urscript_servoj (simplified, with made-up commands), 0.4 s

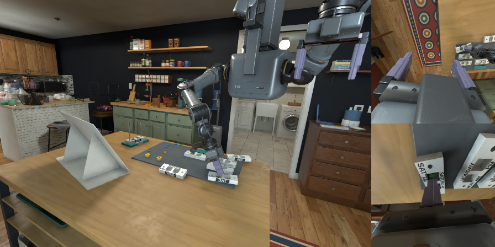R joints 68 6 -94 65 -64 6 26, 454 72 49, -21 36 -91, -86 -51 0, 0. L joints 141 32 -143 76 -83 45 116, 542 374 470, 0 0 -100, 0 -100 0, 94. Torso joints 777. Base. Camera 1086 425 432, -72 -66 -23, -68 73 5
right: servoj([1.1948, 0.1123, -1.6455, 1.1405, -1.1135, 0.0997, 0.4498])
right: rq_move(255)
left: servoj([2.4663, 0.5592, -2.4915, 1.3285, -1.4556, 0.7776, 2.0329])
left: rq_move(0)
set_torso([0.777])
set_base([0.000, 0.000, 0.0000])

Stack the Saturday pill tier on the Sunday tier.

right: servoj([1.2165, 0.0694, -1.6730, 1.1570, -1.1477, 0.0132, 0.5136])
right: rq_move(138)
set_base([0.000, 0.000, -0.0001])
